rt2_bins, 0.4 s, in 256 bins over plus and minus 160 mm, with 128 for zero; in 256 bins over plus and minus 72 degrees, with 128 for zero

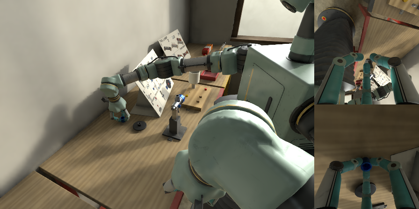R 621 -337 25, -8 -17 -98, -86 -49 16, 20, tips 0 -19 146, 15 8 145, -16 9 146. L 361 233 284, 10 -38 -92, 97 25 0, 18, tips 0 17 147, 15 -8 146, -15 -8 146. Base. Camera 412 449 644, 1 -82 -57, -100 3 -6

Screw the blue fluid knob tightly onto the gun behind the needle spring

0 128 128 140 128 128 128 245 128 128 128 129 129 129 128 128 128 128 128 128 128 128 128 222 128 128 128 128 128 128 128 128 128 128 128 128
